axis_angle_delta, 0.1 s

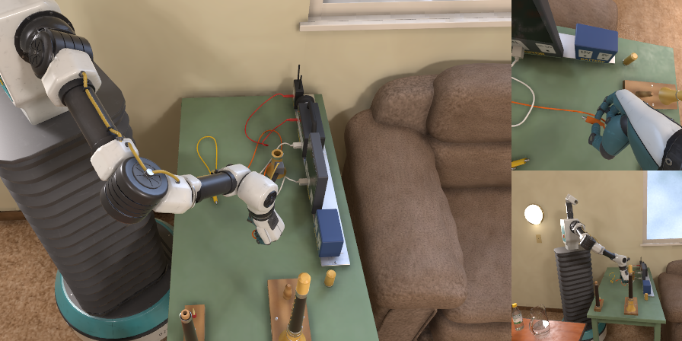R 271 -509 858, -12 55 -82, 38 -74 -56, 1, tips 17 34 106, 19 56 108, 6 45 62, -10 42 56, -22 41 51. Base. Camera -185 -1049 1922, 41 50 -76, 78 -63 1

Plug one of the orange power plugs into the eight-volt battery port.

position: 1.8 -1.9 -0.5; rotation: -0.25 -0.12 -0.96 16.7; gripper: 0.0; thumb: 0.1 0.4 -0.2; index: 0.1 -0.5 -0.3; middle: 0.0 0.0 0.0; ring: 0.0 0.0 0.0; little: 0.0 0.0 0.0
base: 0.0 0.0 0.0
